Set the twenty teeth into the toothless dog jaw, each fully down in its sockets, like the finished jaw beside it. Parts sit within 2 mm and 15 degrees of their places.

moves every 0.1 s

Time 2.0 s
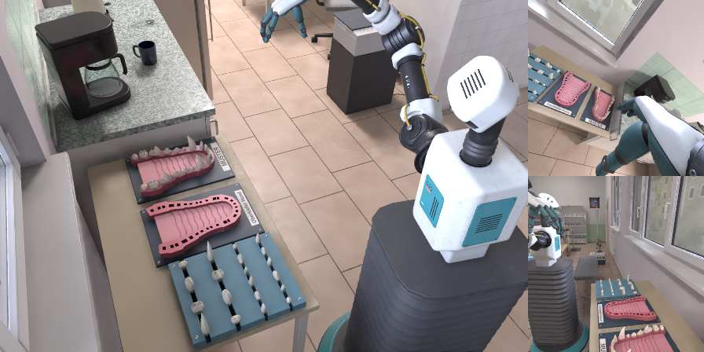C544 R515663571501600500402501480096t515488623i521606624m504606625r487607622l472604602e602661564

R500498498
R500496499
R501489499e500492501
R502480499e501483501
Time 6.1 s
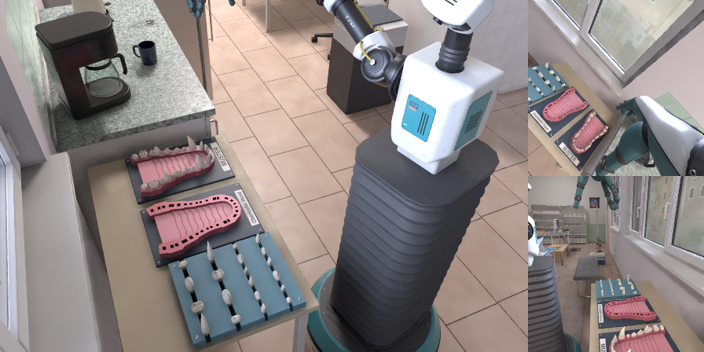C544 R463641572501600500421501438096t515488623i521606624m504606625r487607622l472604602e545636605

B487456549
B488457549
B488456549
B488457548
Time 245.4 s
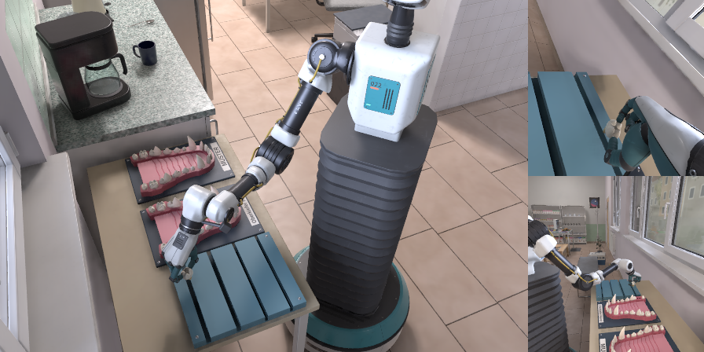C544 R442775442498600497451497413017t517525607i518568608m507545564r490542558l478541552e506736524

R482498540500460500500
R481498541500461500500
R481499540500462500500
R482499539500463499500
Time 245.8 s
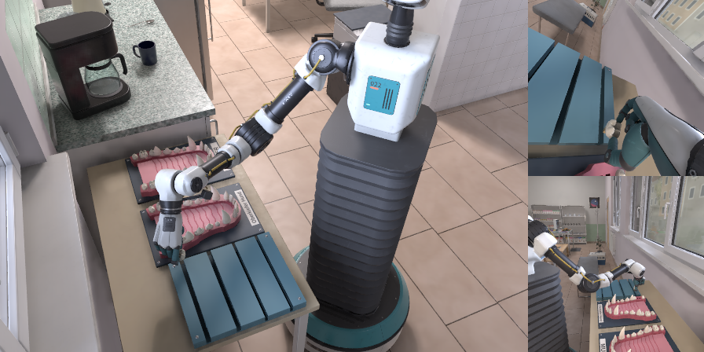C544 R435775457499600497502497400017t517525607i518568608m507545564r490542558l478541552e490729537

R483500537500465499500
R487503530500474499500
R492508521500484500500
R496507513500492500500
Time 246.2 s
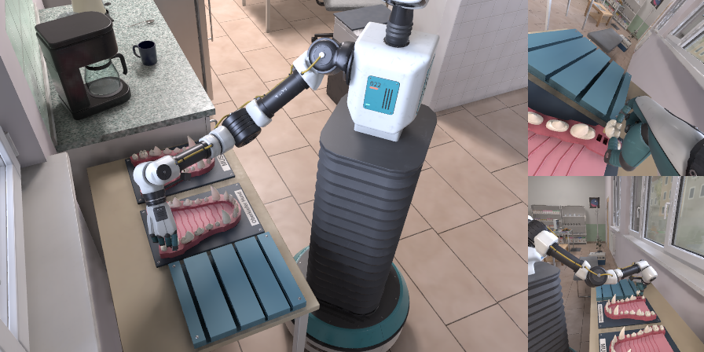C544 R429777469502600497537496407017t517525607i518568608m507545564r490542558l478541552e483720535

R499503507
hold
hold
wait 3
R501498501500501500500
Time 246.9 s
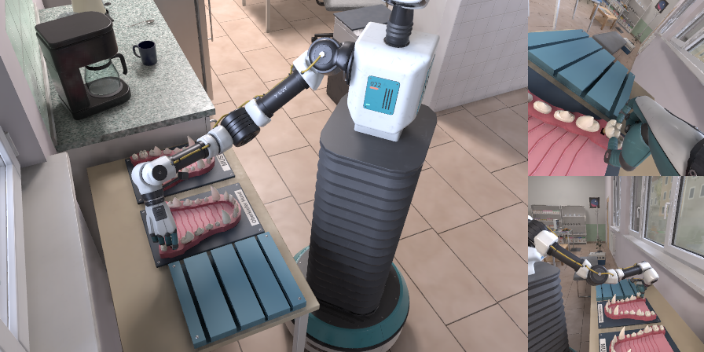C544 R429779470502600496540496408017t517525607i518568608m507545564r490542558l478541552e482719535

R501499501499502499500
R501500502498502499500
R501502501
R501504501
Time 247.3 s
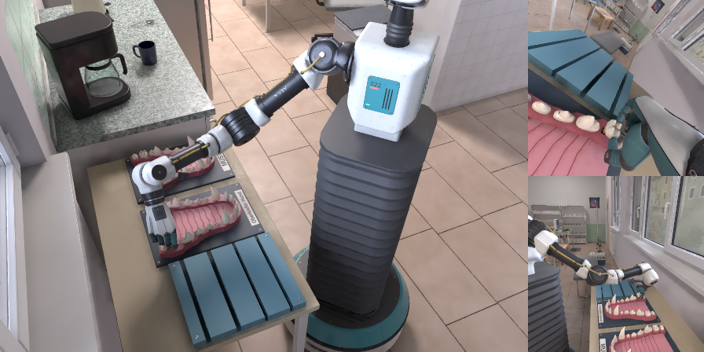C544 R429779471503600495538494408017t517525607i518568608m507545564r490542558l478541552e482719535

R502504500500501500500
R502504500t499502499i501495497r500501500
R502504501500500500500
R502504501
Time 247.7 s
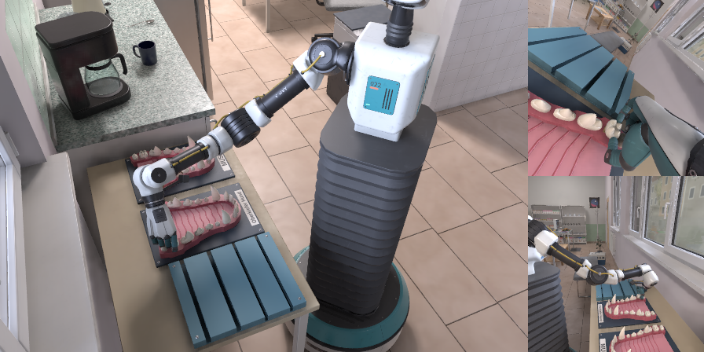C544 R429782471503600495537494407017t517524607i518568608m507545564r490542558l478541552e482719534

R502504501
R502504500
R501503501
R502501501
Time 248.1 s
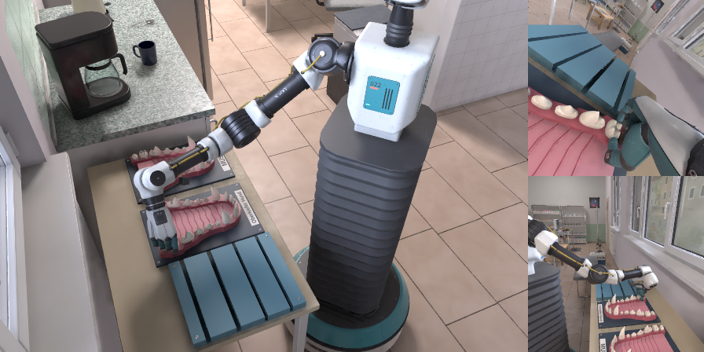C544 R429784471503600495538494408017t517524607i518568607m507545564r490542558l478541552e482718532

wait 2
R502499501t500502499i500497499
Rt500501500i500499500
R502498501t500498500i500502500
R502497501t500496500i500504500
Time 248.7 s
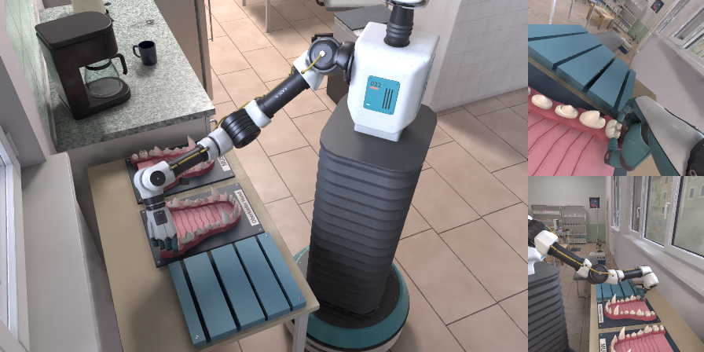C544 R429784471503600495538494408019t517523607i518569607m507545564r490542558l478541552e482718532

R502495500t500495500i500505500
R501490500t499497500m500500501r500500501l500500501
R501479501i499502501m500499505r500498503l500500503
R502465502t499496501i498506502m500499507r500498504l501498505
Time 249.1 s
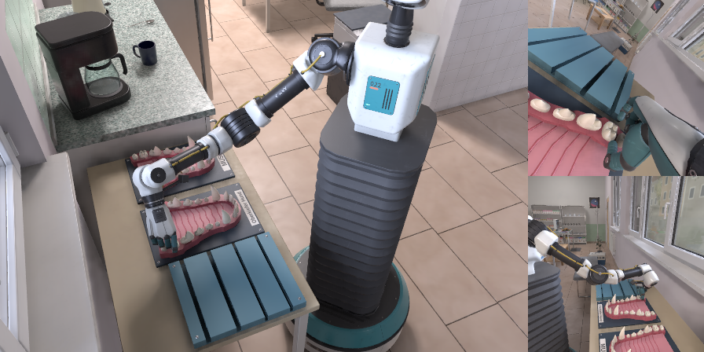C544 R428780470503600495538494408024t516519607i517574608m507544568r490541560l478541554e482719534

R503449502t500491510i498514515m500499507r500500502l500499503
R505438503t500483516i499523518r500500502
R513434506t500480514i500518512m500500503r500500502l500500502
R523437510t500487507
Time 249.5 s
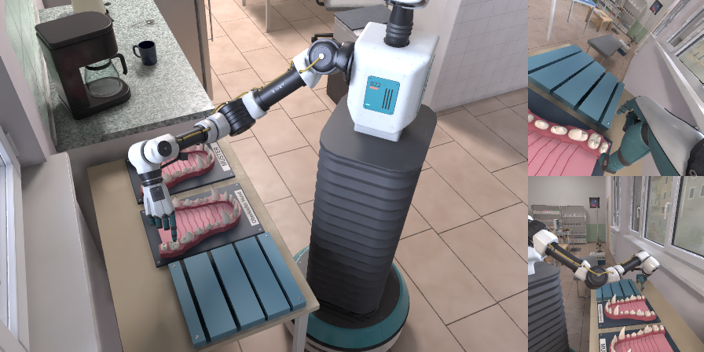C544 R431757472502600495538494408057t516499624i515598625m507543574r490541563l478540557e479717545

R539456517r500500502
R550474521t499498500r500500502l501500501
R551491521r500500502
R540496516
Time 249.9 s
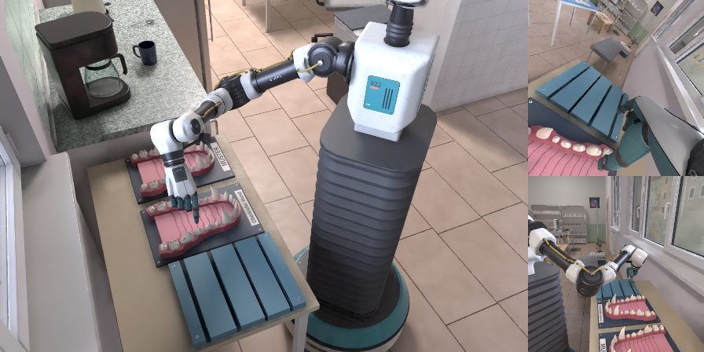C544 R448748479502600495538495408060t515495624i515598625m507543574r490541565l479540559e476710568

R524499509l500499501
hold
hold
Rr500500501
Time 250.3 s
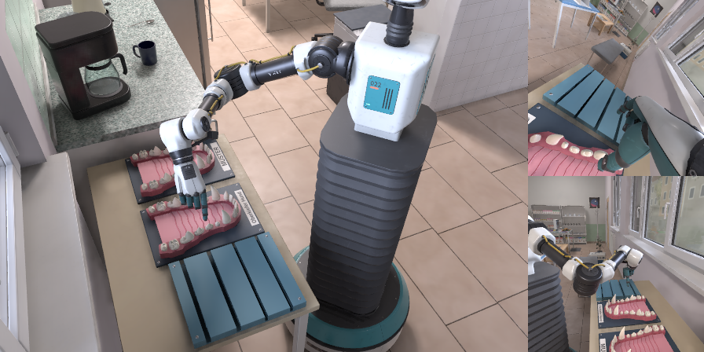C544 R452748480503600495538494408061t515495624i515598625m507543574r490541566l478539559e475704575

R501499499
hold
hold
hold
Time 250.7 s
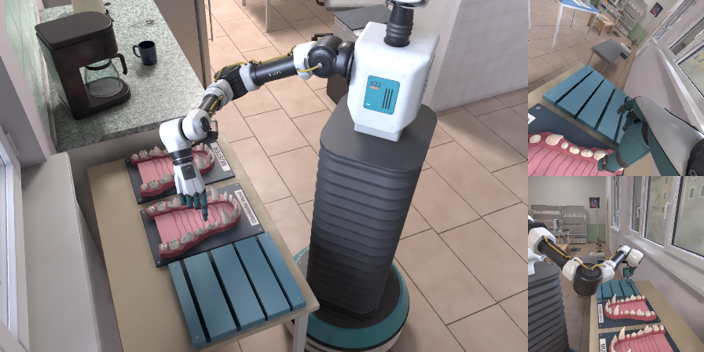C544 R452748480503600495538494408061t515495624i515598625m507543574r490541566l478539559e475704575

hold
hold
hold
hold
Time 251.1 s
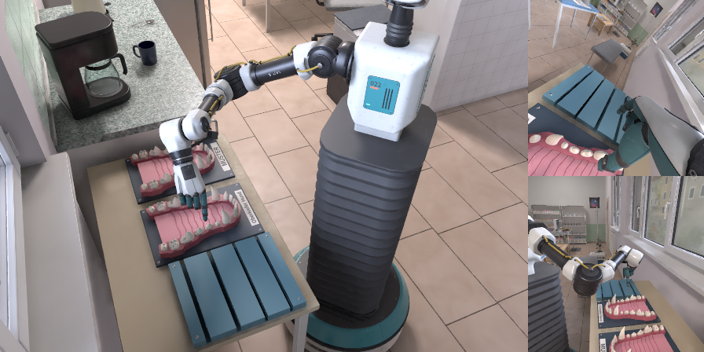C544 R452748480503600495538494408061t515495624i515598625m507543574r490541566l478539559e475704575

hold
hold
hold
hold
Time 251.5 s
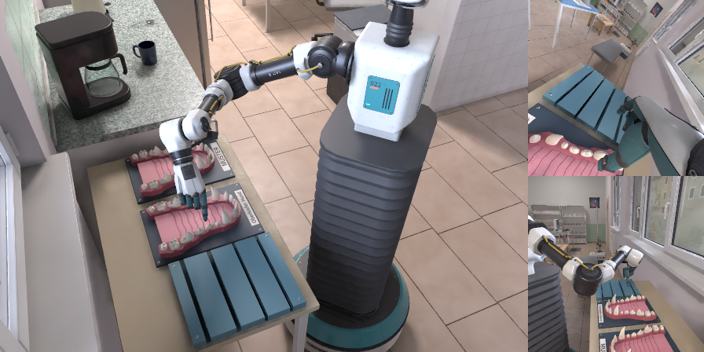C544 R452748480503600495538494408061t515495624i515598625m507543574r490541566l478539559e475704575

done
